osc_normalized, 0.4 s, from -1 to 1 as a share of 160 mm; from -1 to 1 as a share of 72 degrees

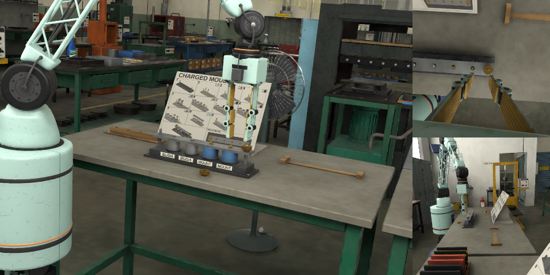R 398 -532 144, 0 0 -100, -6 -100 0, 49. Base. Camera -1044 -1097 481, 88 42 -23, 44 -89 8

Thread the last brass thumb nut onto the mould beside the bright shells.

[-0.100, 0.087, -0.009, -0.007, 0.001, 0.408, 0.40, 0.000, 0.000, 0.000]
